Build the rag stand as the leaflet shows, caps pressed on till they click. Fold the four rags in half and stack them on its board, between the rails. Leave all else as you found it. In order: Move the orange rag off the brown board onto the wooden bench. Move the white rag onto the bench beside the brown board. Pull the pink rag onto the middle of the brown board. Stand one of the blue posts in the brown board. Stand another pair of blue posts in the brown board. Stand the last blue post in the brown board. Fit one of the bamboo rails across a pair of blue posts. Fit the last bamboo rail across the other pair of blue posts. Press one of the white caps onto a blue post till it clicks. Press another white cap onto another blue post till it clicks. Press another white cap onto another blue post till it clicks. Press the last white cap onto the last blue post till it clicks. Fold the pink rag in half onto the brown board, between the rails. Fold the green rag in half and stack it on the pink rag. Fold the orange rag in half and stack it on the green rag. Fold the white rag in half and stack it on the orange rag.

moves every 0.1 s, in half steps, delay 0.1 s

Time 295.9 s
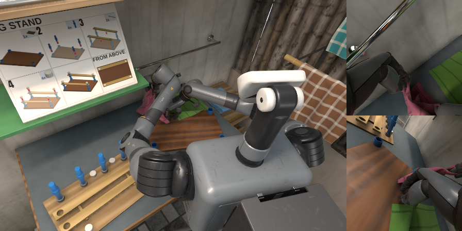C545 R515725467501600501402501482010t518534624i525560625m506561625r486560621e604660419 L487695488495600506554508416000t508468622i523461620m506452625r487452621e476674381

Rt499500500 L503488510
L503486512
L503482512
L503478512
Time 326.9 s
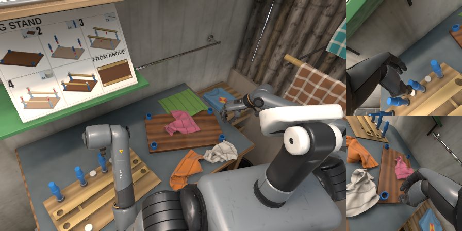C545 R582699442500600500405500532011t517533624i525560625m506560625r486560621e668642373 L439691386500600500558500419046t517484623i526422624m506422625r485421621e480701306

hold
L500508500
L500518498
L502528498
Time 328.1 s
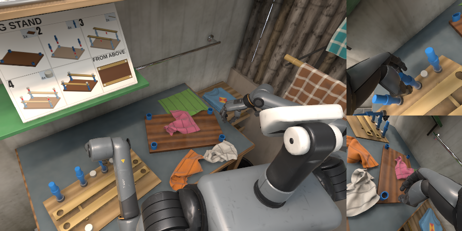C545 R582699442500600500405500532011t517533624i525560625m506560625r486560621e668642373 L439706386500600500558500419046t517484623i526422624m506422625r485421621e486703298

hold
L500500500
hold
Lt500497500i500502500m500503500r500503500
Lt500495500i500504500m500505500r500505500
Lt500495500i500504500m500505500
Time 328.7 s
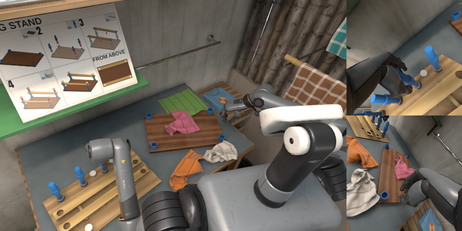C545 R582699442500600500405500532011t517533624i525560625m506560625r486560621e668642373 L439706386500600500558500419043t517483623i526423624m506424625r485423621e486703297

Lt500496500i500504500m500505500r500505500
Lt500497500i500504500m500505500r500505500
Lt500497500i500504500m500505500r500505500
Lt500497500i500504500m500505500r500505500
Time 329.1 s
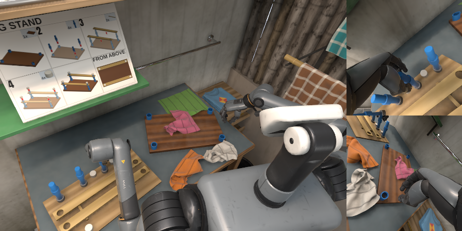C545 R582699442500600500405500532011t517533624i525560625m506560625r486560621e668642373 L439706386500600500558500419032t517478623i526428624m506430625r485429621e486703297

Lt500497500i500504500m500505500r500505500
Lt500496500i500504500m500505500r500505500
Lt500496500i500504500m500505500r500505500
Lt500496500i500504500m500505500r500505500
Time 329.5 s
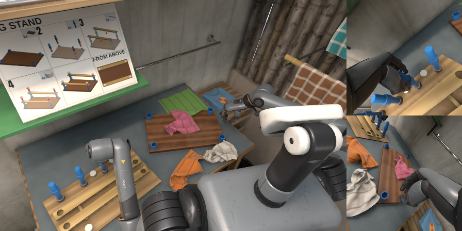C545 R582699442500600500405500532011t517533624i525560625m506560625r486560621e668642373 L439706386500600500558500419023t517474623i525433624m506437625r486436621e486703297

Lt500496500i500504500m500506500r500505500
Lt500499500i500504500m500503500r500505500
Lt500501500i500504500m500500499r500505500
Li500504500m500500499r500505500
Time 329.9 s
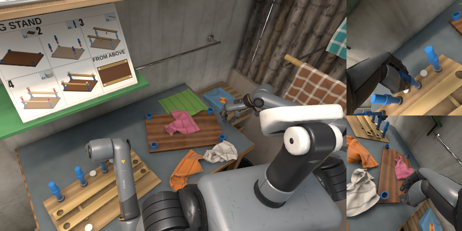C545 R582699442500600500405500532011t517533624i525560625m506560625r486560621e668642373 L439706386500600500558500419017t517473624i525438624m506440626r486442621e486703297

Li500505500r500505500
Lt500492498i500502499m500503499r500501500
Lt501482495i500506497m500506498
Lt502476493i499509496m500507497
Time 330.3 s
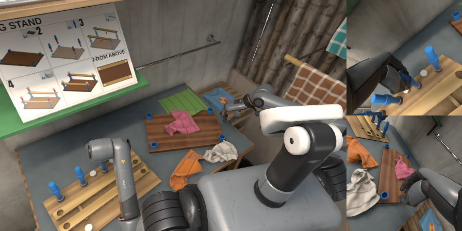C545 R582699442500600500405500532011t517533624i525560625m506560625r486560621e668642373 L439706386500600500558500419016t517472623i525440625m506440625r487446621e486703297

Lt502479494
L500496500i499511496m500509496
L500490500t503481494m500510496
L500484500
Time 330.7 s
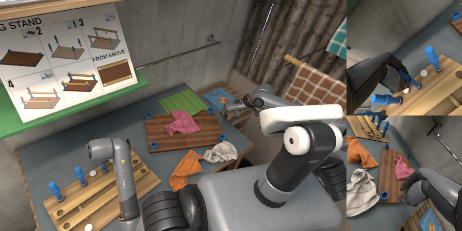C545 R582699442500600500405500532011t517533624i525560625m506560625r486560621e668642373 L438706386500600500558500419014t516470623i525440624m506439625r487445621e486703297

L500482500
L500480500
L500478498
L502480500
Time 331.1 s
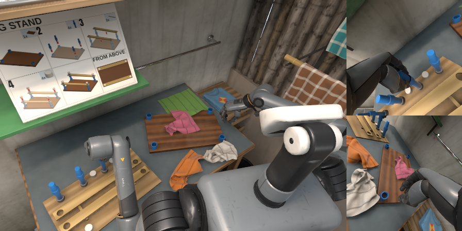C545 R582699442500600500405500532011t517533624i525560625m506560625r486560621e668642373 L438702386500600500558500419013t516470623i525440624m506439626r487445621e485703299

L502484500
L500488500
L498492500
L500496500
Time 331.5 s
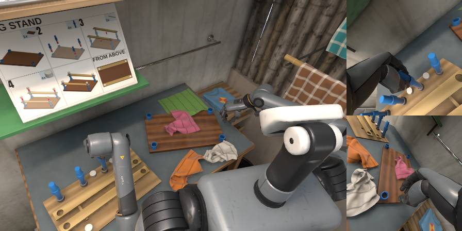C545 R582699442500600500405500532011t517533624i525560625m506560625r486560621e668642373 L439699386500600500558500419013t516470623i525440624m506439626r487445621e484702301

Lt504481494m500510495
hold
hold
R504498504 L513490491
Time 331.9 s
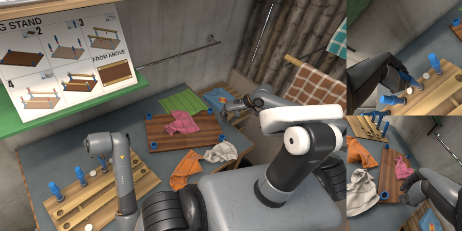C545 R582699442500600500405500532011t517533624i525560625m506560625r486560621e668642373 L439699386500600500558500419014t517470623i525440624m506440625r487445621e483702301

R505498508 L527478480500504500500
R509496513500502500500 L546468475500508500500
R515494515 L562464478500510500500
R515494517 L572470497498510500500t504480494i499512496m500511495
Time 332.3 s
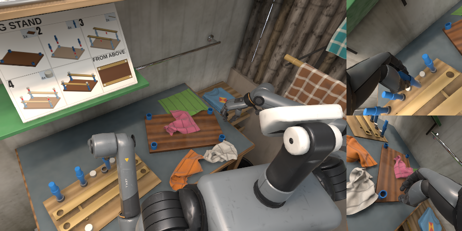C545 R583699444500600500406500533011t517533624i525560625m506560625r486560621e667642373 L446693382500600500555500417014t517470623i525440624m506440625r487445621e485703299

R515494519 L579480517498512500500t504477492i499513495m500512494
R513494521500502500500 L580488533500512498500t504474490i499515494
R513494519 L578494539500512498500t504473490i499516494m500513494
R515494517500502500500 L578494539500512500500t504474490m500513493
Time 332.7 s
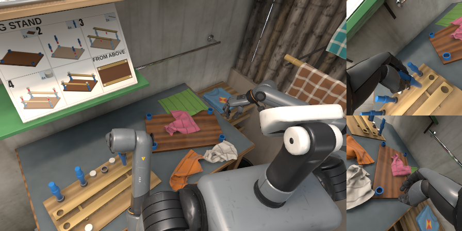C545 R586697448500600500406500534011t517533624i525560625m506560625r486560621e667642374 L463689386500600500548500412013t517469623i525440624m506440625r487445621e487703302

R515494517 L578494539500514500500
R515494519500502500500 L578494539500514498500
R513494519 L576496539498512498500e496494534
R513494519500502500500 L576496539500512500500e488490535
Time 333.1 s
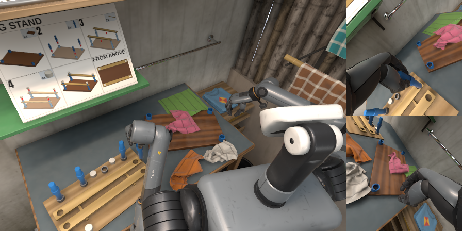C545 R590696452500600500406500535011t517533624i525560625m506560625r486560621e666642375 L480688395500600500539500408013t517469623i525439625m506439626r487445621e489703309

R513494519 L576496539500512500500e488490537
R513494517 L576494539500512498500e501492542
R515494519500502500500 L578494539500512498500e507492543
R515496519 L578496537500512498500t504478492i499515494e499488542
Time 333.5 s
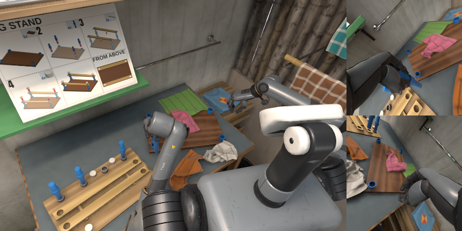C545 R592695456500600500407500536011t517533624i525560625m506560625r486560621e665642376 L496687403500600499531500405013t517469623i525439625m506439626r487445621e487701317

R513494519500502500500 L578498533500510498500t503482494i499513495m500512494e495486542
R513494517 L578498531502508500500t504479493i499514495e503486542
R513494517 L580500531502508500500t504476491i499516494m500513493e499482544
R515494517500502500500 L580500531500508498500t504474490m500514492e503482544
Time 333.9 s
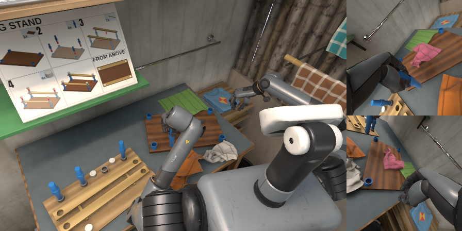C545 R595694460500600500407500537011t517533624i525560625m506560625r486560621e664642377 L514687411499600500524500403013t518469623i525439625m506440625r487445621e487698327

R515494519 L580500531500510498500e505478548
R513494519500502500500 L580500529500508498500e501474550
R513494519 L578500529500508498500e497466554
R513494517500502500500 L578500531500508500500e507466553
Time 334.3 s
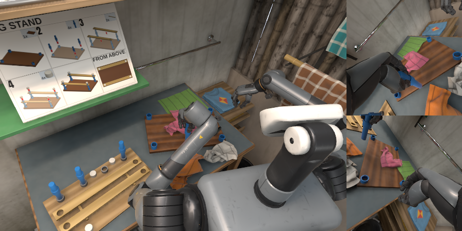C545 R598693464500600500408500538011t517533624i525560625m506560625r486560621e663642378 L531687418500600499518500402013t518469623i525439625m506440625r487445621e488693338

R513494517 L578500531500508500500e507460555
R515494519 L580498531500508498500e500452558
R515494519502502500500 L578498531502508498500e502448558
R513494517 L580500531502508498500e506442559
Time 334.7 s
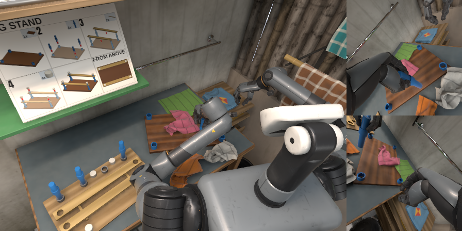C545 R602691468500600500408500539011t517533624i525560625m506560625r486560621e661642380 L549687425499600499512499401013t518469623i525439625m506440625r487445621e489684351

R513494517500502500500 L580502529500510498500e508434559
R513494517 L578506529500508498500e513430555
R513494517 L576512531500508498500e519430549
R513494517500502498500 L568518528500506498500e526444538
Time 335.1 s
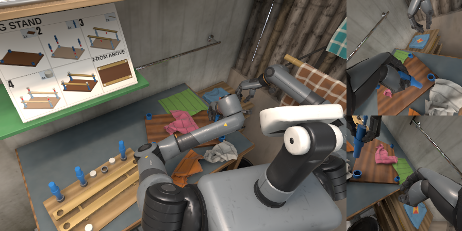C545 R604690472499600500408499540011t517533624i525560625m506560625r486560621e659642382 L566688432499600500506500400013t518469623i525439625m506440625r487445621e491670363

R511496515 L555522523500506498500t503475490e533470520
R507496510 L541520517e530490508
R504496506 L529516510
R502498502 L516508505502502498500t503478492i499515494
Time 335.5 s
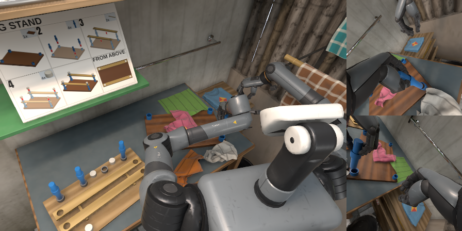C545 R607689475500600500409500541011t517533624i525560625m506560625r486560621e657642384 L577693436499600499503499400013t517469623i525439625m506440625r487445621e498661369

Lt502484496i499512496m500512494
Lt502484495
Lt502483495
Li499511496
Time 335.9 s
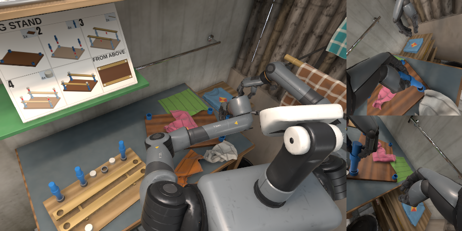C545 R607689475500600500409500541011t517533624i525560625m506560625r486560621e657642384 L578693437500600500502500400013t517470623i525440624m506440625r487445621e499662369

L500500498502500500500
L500504496504500502500
L499508492506500504500
L499508490506500506500
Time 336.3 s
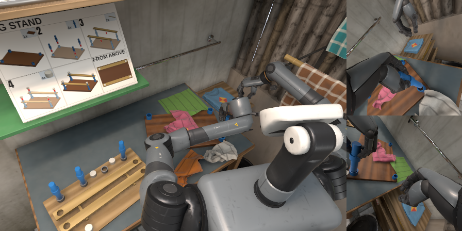C545 R607689475500600500409500541011t517533624i525560625m506560625r486560621e657642384 L578694436499600502502502400013t517470623i525440624m506440625r487445621e499662369

L499508492506500506500
R500500500 L500508492506500506500
L500506494504500504500
L500502496502500502500
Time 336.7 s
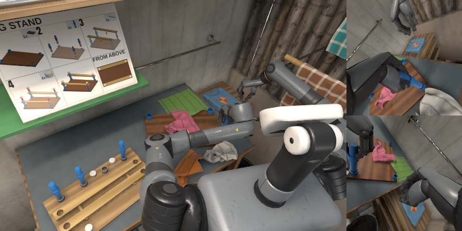C545 R607689475500600500409500541011t517533624i525560625m506560625r486560621e657642384 L578696435494600506502506400013t517470623i525440624m506440625r487445621e499663369

L500502498
hold
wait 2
L500502500
L500506500
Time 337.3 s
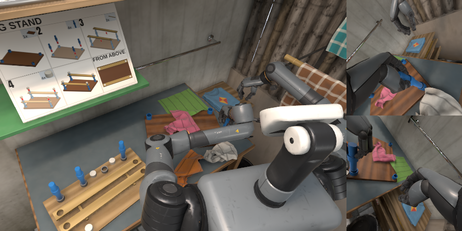C545 R607689475500600500409500541011t517533624i525560625m506560625r486560621e657642384 L578696435494600507502507400013t517470623i525440624m506440625r487445621e499663368

L500508498
L500508498
L500508500
L500510500
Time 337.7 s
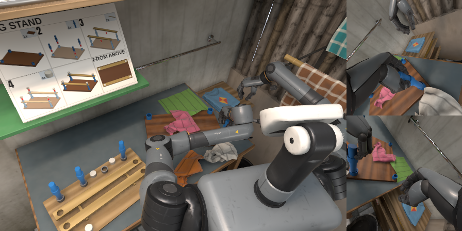C545 R607689475500600500409500541011t517533624i525560625m506560625r486560621e657642384 L578698434494600507502507400013t517470623i525440624m506440625r487445621e499663368

L500510500
L500508500
L500508500
L500510498
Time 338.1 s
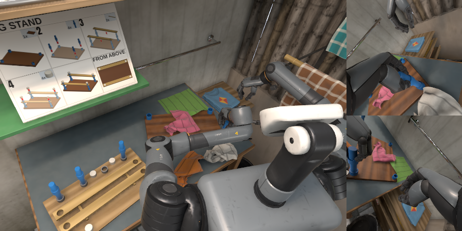C545 R607689475500600500409500541011t517533624i525560625m506560625r486560621e657642384 L578700435494600507502507400014t517470623i525440624m506440625r487445621e499664368

L500510498
L500508500
L500508500
L500508498
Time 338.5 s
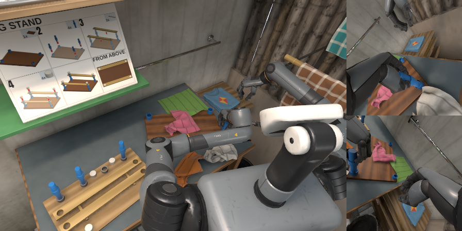C545 R607689475500600500409500541011t517533624i525560625m506560625r486560621e657642384 L578702435493600507502507400014t517470623i525440624m506440625r487445621e499665367

L500510498
L500510500
L500508498500500500500t502481494m500512493
Lt503478492i499513495m500513492
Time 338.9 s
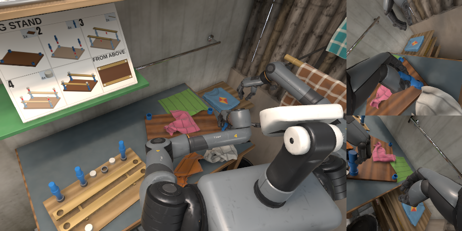C545 R607689475500600500409500541011t517533624i525560625m506560625r486560621e657642384 L578703435494600507502507400013t517470623i525440624m506440625r487445621e499666367

L498508500t503475491i499514494m500514492
Lt503474491i499515494m500515492
hold
L500510498
